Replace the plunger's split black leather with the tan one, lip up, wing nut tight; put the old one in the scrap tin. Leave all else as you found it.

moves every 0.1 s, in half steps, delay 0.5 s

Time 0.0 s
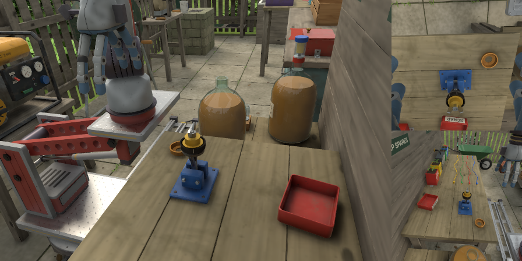C531 R456549387500600500531500595126t518426647i518574647m482574647r482426647e440457475

hold
B500505500
B500518500
B500534500
B500547500
B500551500
B499546500
B499533500
B500516500
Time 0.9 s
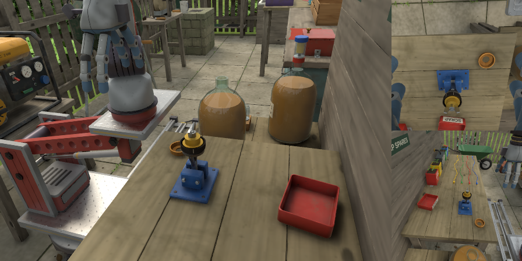C531 R457549391500600501531499595126t518426647i518574647m482574647r482426647e441457478

hold
hold
hold
hold
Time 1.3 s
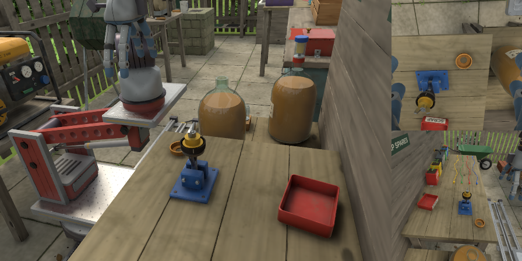C531 R463549410500600500531500595126t518426647i518574647m482574647r482426647e446457496

hold
R519508478500502500500
R539518454498506499500
R560530429500510500500
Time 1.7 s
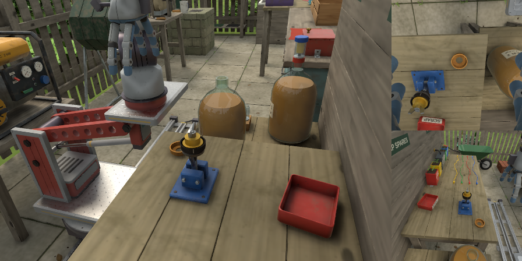C531 R464549412500600500531500595126t518426647i518574647m482574647r482426647e448457500

R570534416500514500500
R580538405500516500500
R579536407498516499500
R579536407498516499500
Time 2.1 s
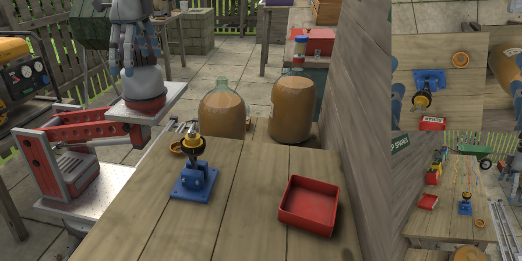C531 R466550409500600500532500595126t518426647i518574647m482574647r482426647e448456498

R574536413499514497500
R560530429499510497500
R542520449498508499500
R522510473498504499500
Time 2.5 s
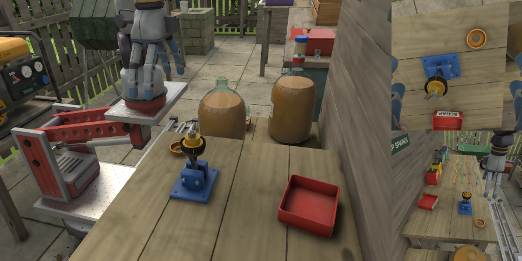C531 R478556394499600501540500592126t518426647i518574647m482574647r482426647e453457477

hold
hold
hold
Rt500501500
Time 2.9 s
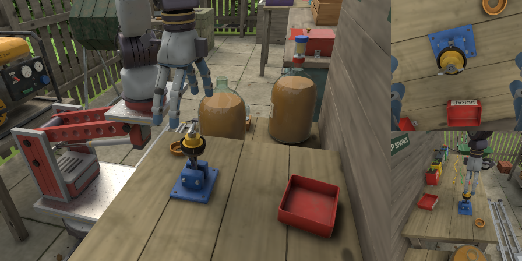C531 R494564375500600500549500587126t518426647i518574647m482574647r482426647e462462457

Rt500517507i500492504m500492504r500508504
Rt500550510i500474509m500474509r500526509
Rt500580502i500450510m500450510r500550510
Rt500594479i500450506m500450506r500550506
Ri500457501m500457501r500543501
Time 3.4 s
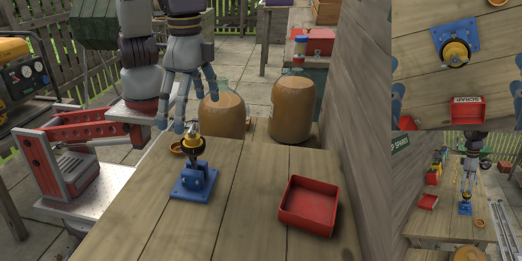C531 R496565373500600500550500587126t518426647i518574647m482574647r482426647e464464454

Rt500534481
Rt500516489i500487499m500491499r500509499
Rt498508494i500479496m500494496r500506496
Rt492500497i500476484m500495485r500505485
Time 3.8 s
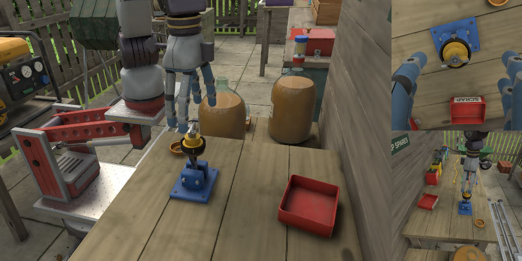C531 R496565373500600500550500587064t518472657i518552655m482552655r482448655e464464454

Rt486484502i500477466m500496467r500504467
Rt486482501i500482456m500501459r500499459
Rt490481502i500489461m500504469r500496469
Rt496491500m500505482r500495482
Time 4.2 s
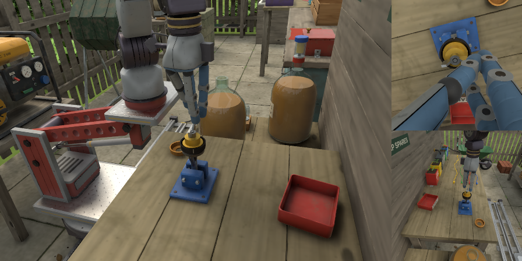C531 R496565373500600500550500587000t518522644i518532658m482512656r482488656e464464454

Rt497495500m500503493r500497493
Ri500501497m500502496r500498496
R497504501
R483522512
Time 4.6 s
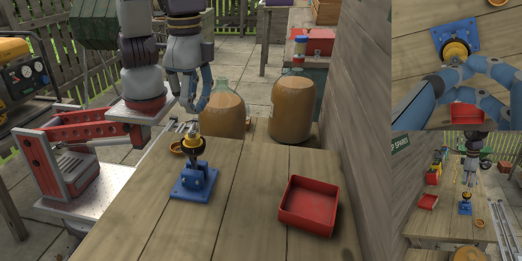C531 R496565373500600500550500587000t505509646i518511632m482506628r482494628e464464454

R469542519t500501500
R469548510t500501501i500499499
R483542490
R498526462
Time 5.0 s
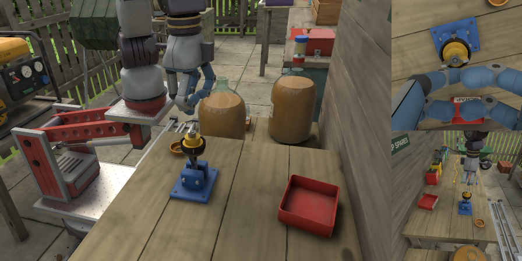C531 R496565373500600500550500587000t500499646i518512610m482511610r482489610e464464454

R516510443
R544502459
R567500494
R557498538
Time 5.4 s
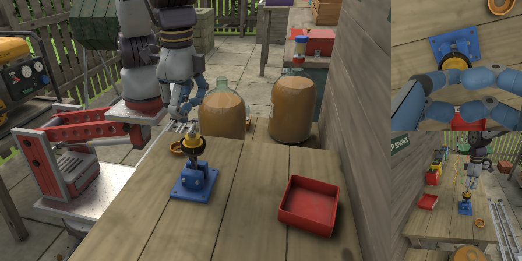C531 R491572375500600500550500587000t500500646i518512609m482511608r482489608e463464454

R527498566t499502499
R478498565t500504498
R445500543t500505498
R430500498t501505498
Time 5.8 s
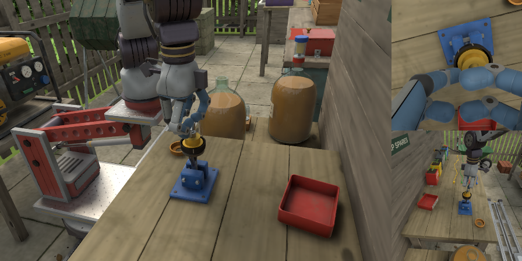C531 R494575367500600500550500586000t501499648i518511608m482511608r482489608e466468445

R444502459
R485502433
R525500437t500496502
R559500468t500495502
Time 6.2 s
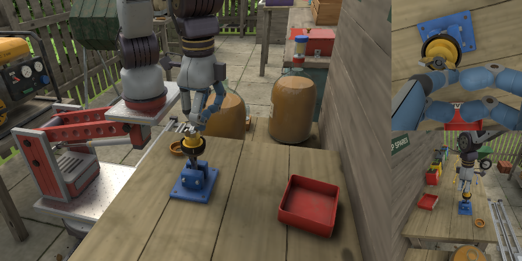C531 R500575376500600499550501587000t499497648i518511608m482511608r482489608e467465452

R569500508t499494503
R548498549t499496501
R510498569
R464498558t499502499
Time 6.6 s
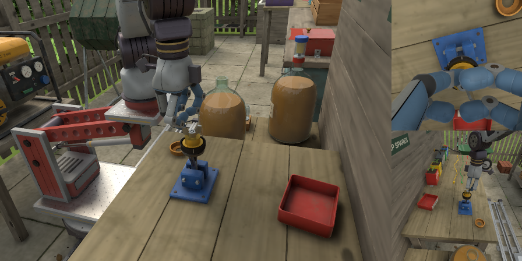C531 R490574373500600500550500587000t500505644i518511608m482511608r482489608e464465450

R435500525
R433500482
R457502445t501502500
R503502433
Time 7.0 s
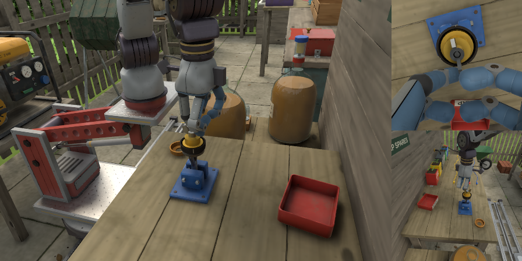C531 R501575371500600500550500587000t500497648i518511608m482511608r482489608e468467448

R541502446
R564500486t499497501
R564500528t499497500
R532498559
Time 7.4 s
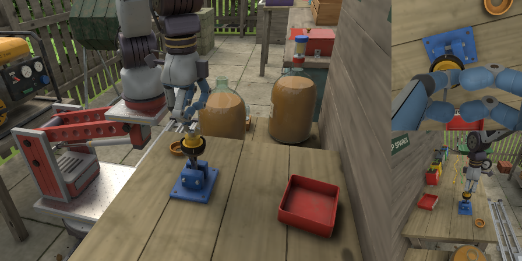C531 R493574378500600500550500587000t499501646i518511608m482511608r482489608e463464454

R491498566t499502499
R448498544
R431500510t500505498
R441502466
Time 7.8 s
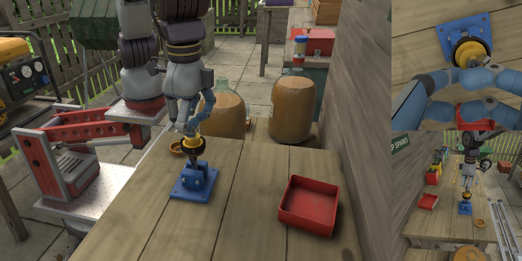C531 R495574367500600500550500587000t501501647i518511608m482511608r482489608e467468445

R472502436
R520502434t500497502
R555500457t500498501
R567500503t499495502
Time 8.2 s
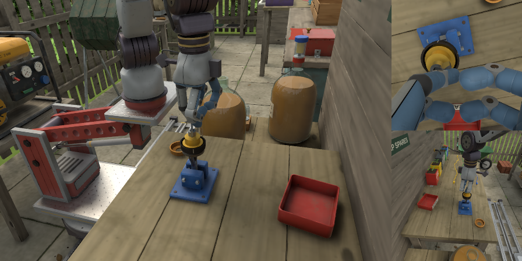C531 R498574378500600499550501587000t499499647i518511608m482511608r482489608e465464454

R555498543t500497500
R515498567t500499500
R473500562
R440500529
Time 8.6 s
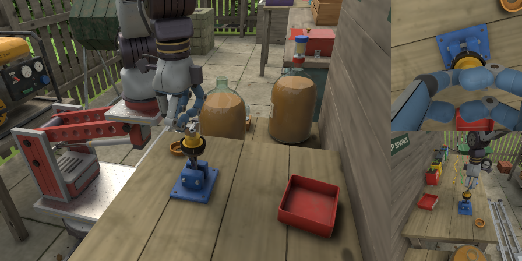C531 R490574370500600500550500587000t500504645i518511608m482511608r482489608e464466448

R429500491
R453502449t500501500
R490500431t500499501
R536502446
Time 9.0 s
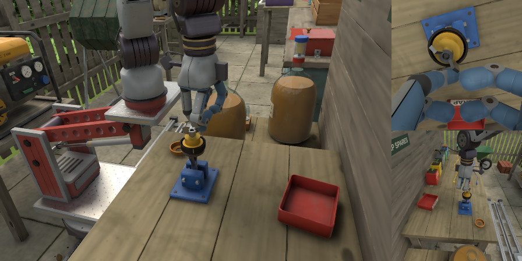C531 R501574374500600500550500587000t500496648i518511608m482511608r482489608e468466450

R558494476t500496502
R545466499t499496502
R514438507t500499501
R499448506
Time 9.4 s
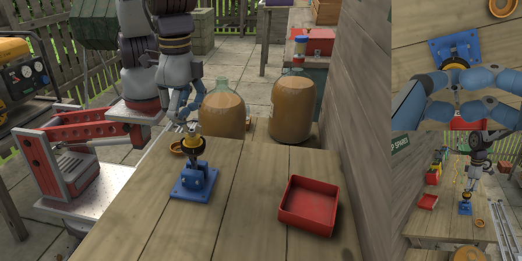C531 R490573374500600500550500587000t501502645i518511608m482511608r482489608e463464452

Rt500501499
hold
R500500500
Rt500499500i500500501
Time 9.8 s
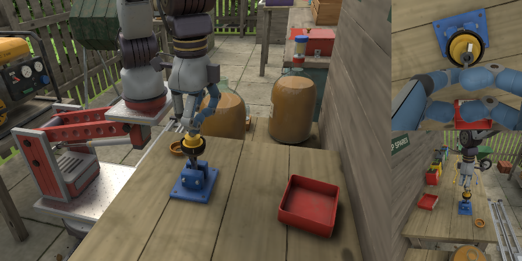C531 R498573367500600500550500587000t500501647i518511608m482511608r482489608e467467447

Rt502489504i500503511m500504511r500496511
Rt508467508i500520531m500520531r500480531
Rt513447506i500546538m500546538r500454538
Rt513442497i500556526m500556526r500444526
Rt510461494i500541509m500541509r500459509
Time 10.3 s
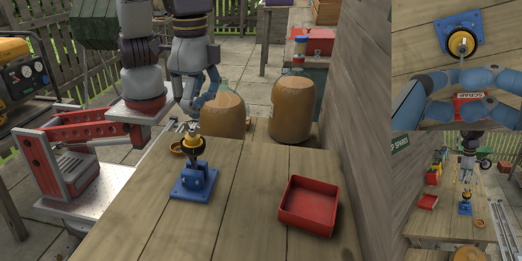C531 R498564368500600500550500587000t500500646i518511608m482511608r482489608e466466450

Rt506478494m500519500r500481500
Rt504490496i500509498m500509498r500491498
Rt502494498
Rt501500498i500499499m500500499r500500499
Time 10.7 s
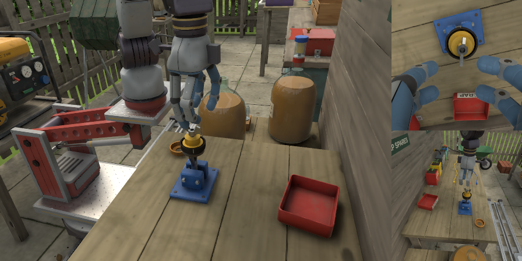C531 R498564368500600500550500587043t507470654i518529638m482529638r482471638e466466450

R496504503500502500500t500505500i500494500m500494500r500506500
R495506506500504500500t500509500i500490500m500490500r500510500
R494508508500506500500t500510500i500490500m500489500r500510500
R496508509500506500500t500510500i500489500m500489500r500510500
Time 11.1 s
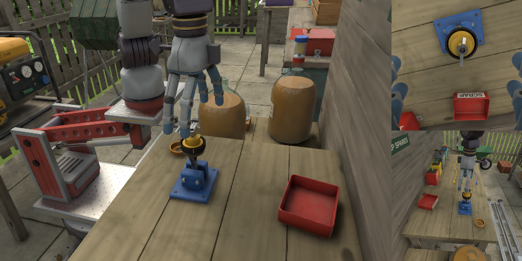C531 R498564368500600500550500587126t518428647i518571647m482571647r482429647e466466450

R494508508t500508500i500489500m500490500r500510500
R494508508500504500500t500506500i500489500m500489500r500511500
R495508506500506500500t500505500i500489500m500489500r500511500
R497508505t500506500i500489500m500488500r500512500
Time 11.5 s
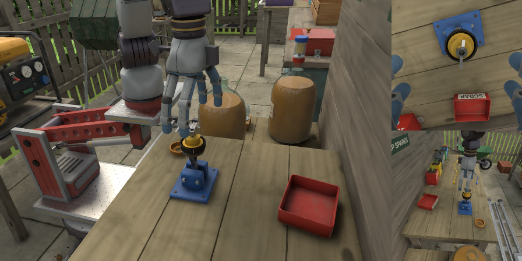C531 R497565369500600500552500586114t519434647i518565647m482565647r482435647e466466450

R497508505500504500500t500507500i500488500m500488500r500512500
R497510505500504500500t500508500i500488500m500488500r500512500
R498510504500504500500t500509500i500488500m500488500r500511500
R498512504t500509500i500488500m500488500r500511500
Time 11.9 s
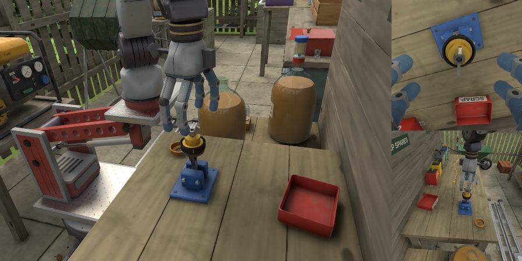C531 R496567371500600500555500584091t519444647i518551647m482552647r482448647e465465451

R499510502500502500500t500509500i500488500m500488500r500512500
R499510502500502500500t500509500i500488500m500488500r500512500
R499508502500502500500t500510500i500488500m500488500r500512500
R499508502t500511500i500489500m500489500r500512500
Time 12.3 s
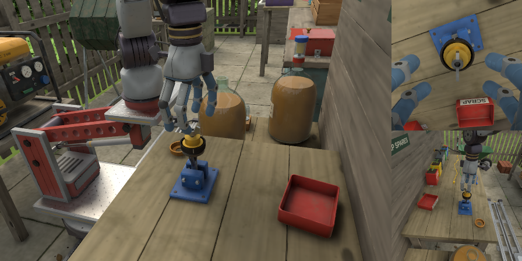C531 R496569372500600500557500582069t519453647i518538647m482538647r482461647e465465452

R500508500t500511500i500494500m500494500r500506500
R500508500t500511500i500495500m500495500r500506500
R500506500t500511500
R500506500t500506500i500497500m500497500r500504500
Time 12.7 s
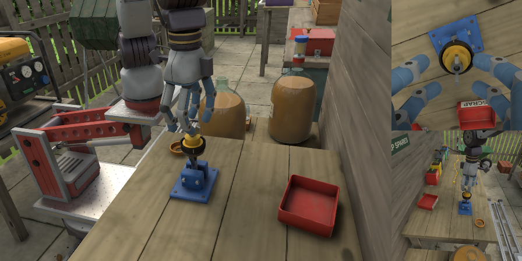C531 R496571372500600500558500581047t519462647i518526647m482526647r482473647e465465451

Rt500506500i500494500m500494500r500506500
Rt500506500m500494500r500506500
Rt500506500i500494500m500494500r500506500
Rt500506500i500494500m500494500r500506500
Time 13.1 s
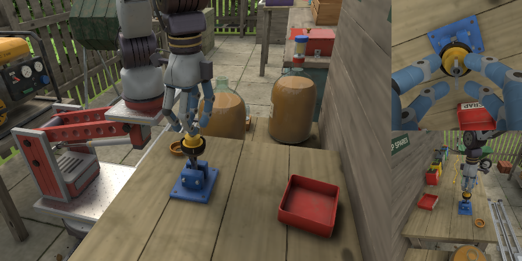C531 R495573372500600500559500581022t519478647i518516647m482516647r482484647e465465451

Rt500506500i500494500m500495500r500506500
R500500500500496500500t500506499m500499499r500501499
R500498500500470500500t500504498i500494497m500493497r500507497
R500498500500446500500t500508495i500486492m500485492r500515492
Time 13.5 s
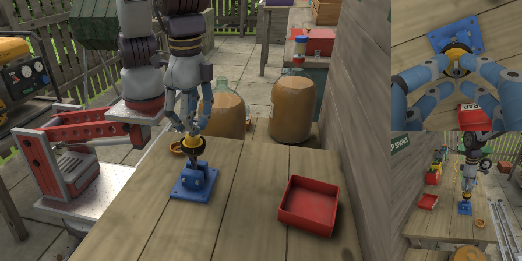C531 R495573372500600500559500581008t519486647i518510647m482510647r482490647e465465450

R500498500500456500500t500513493i500479488m500478489r500522489
R500498500500480500500t500514493m500478488r500522488
Rm500479489
hold
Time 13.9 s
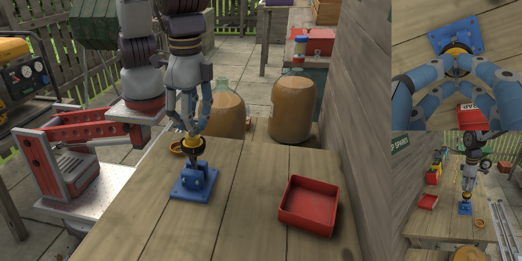C531 R495573372500600500558500581001t519490648i518507648m482509648r482491648e465465450

R500498500r500521489
R500488500
R500478500
R499470497
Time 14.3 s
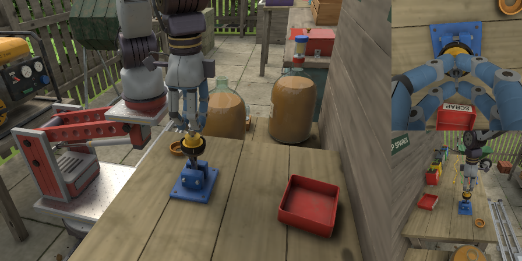C531 R495573372500600500534500594000t519491646i518506646m482507647r482493647e465465451

R497474492500502500500
R490494469500504500500
R484520444500506500500
R477552425502508501500
R475574417500512500500
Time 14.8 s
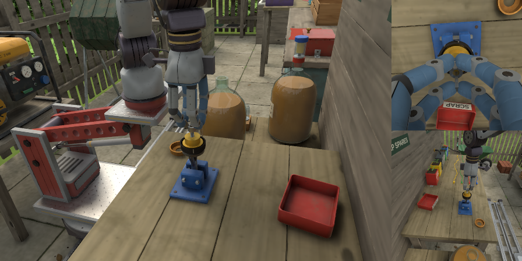C531 R495570372500600500534500594000t519491646i518506646m482507647r482493647e465465451

R475594417500514500500
R477600427498514499500
R480608438499512502500
R485608451497512501500
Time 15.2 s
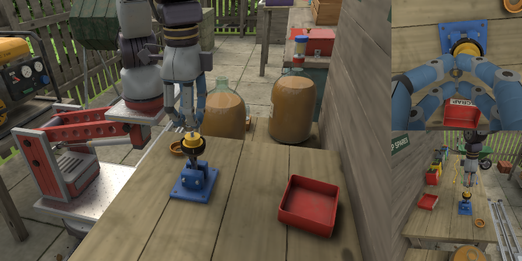C531 R494569366500600500536500593000t519491646i518506646m482507647r482493647e465467448

R492596470
R494574489498504499500
R499544497500502500500
R500520500t500510495i500485492m500484492r500516492
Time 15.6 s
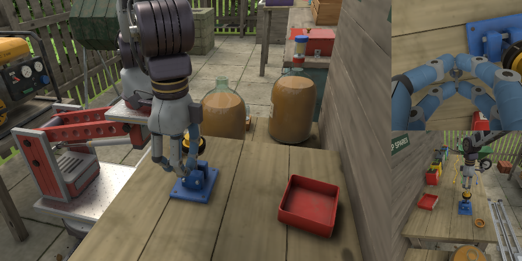C531 R488587350500600501545499589000t519491646i518506646m482507647r482493647e466477430

R502502501t500503499i500495498m500494498r500506498
Rt500499500i500501500m500501500r500499500
R500498500
Rt500499500i500501500m500501500
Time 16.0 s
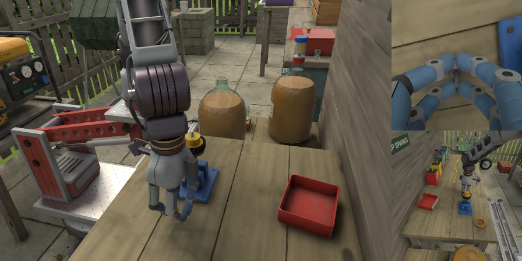C531 R486606343500600500550500587000t519491646i518506646m482507647r482493647e468488418

Rr500500499
Rt500497500i500502500m500503500r500497500
Rt500493499i500509499m500508499r500492499
Rt500494500i500508500
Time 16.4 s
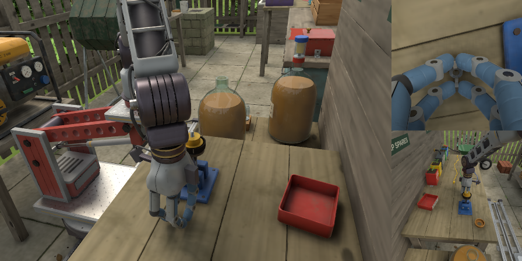C531 R486608343500600500550500587001t519490647i518507647m482508647r482491647e468489417

R500490500t500499500i500503500m500502500r500499500
R499466502t500499500i500503500m500502500r500498500
R502438505t500495500i500505500m500504500r500496500
R506410516t500492500i500508500m500507500r500492500
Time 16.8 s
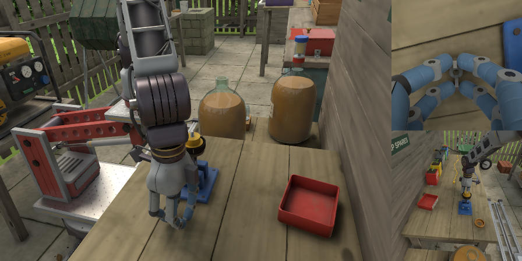C531 R486608343500600500550500587005t519488647i518509647m482510647r482489647e468489417

R511398529t500495500
R514396546m500504500r500496500
R519404559
R522412572
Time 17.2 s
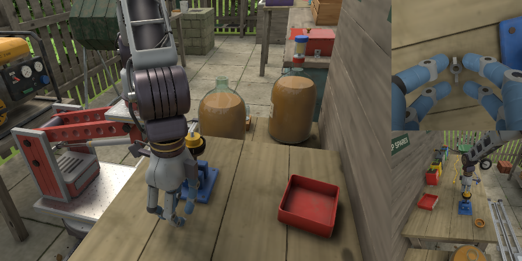C531 R486604344500600500550500587015t519484646i518515647m482515647r482485647e468487418

R524428580
R525450584
R524478577
R517516554
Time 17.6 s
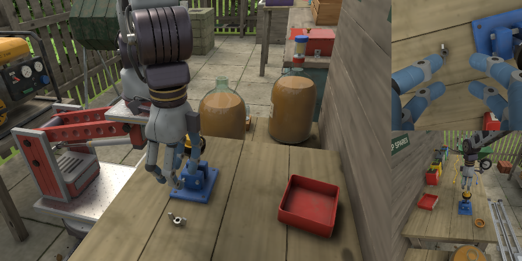C531 R488583351500600500550500586028t519477646i518522647m482522647r482478647e466478429

R509544528
R505554509
R501544503
R500524500
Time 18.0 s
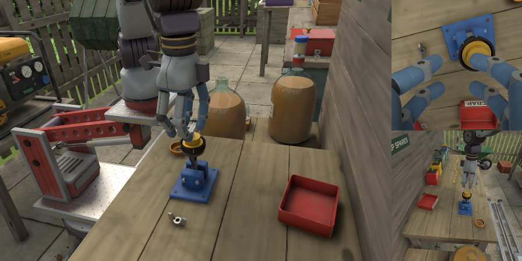C531 R494570367500600500550500587029t519477646i518522647m482522647r482477646e465467446

hold
hold
Rt500502500i500497500m500497500r500502500
Rt500506500i500495500m500494500r500506500
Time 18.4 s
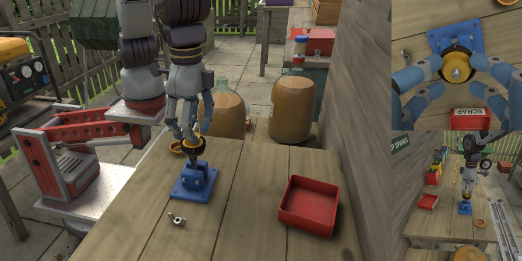C531 R495577372500600500550500587029t519477646i518522647m482522647r482477646e466466449

Rt500509500i500495500m500491500r500509500
Rt500504500i500495500m500495500r500505500
Rt500505500i500495500m500495500r500505500
Ri500495500m500497500r500500499
Rt500503499i500496498m500495498r500505498
Rt500506497i500490495m500489495r500512495
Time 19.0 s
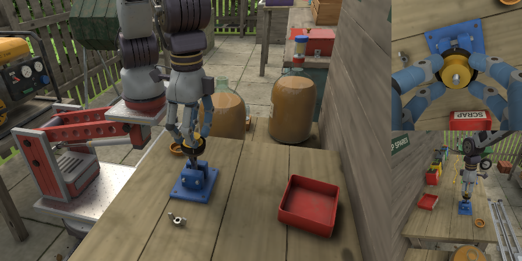C531 R495580373500600500550500587024t519479646i518520647m482520647r482479646e466467447

Rt500508496i500488494m500487494r500514495
hold
Ri500490496
Rr500512495
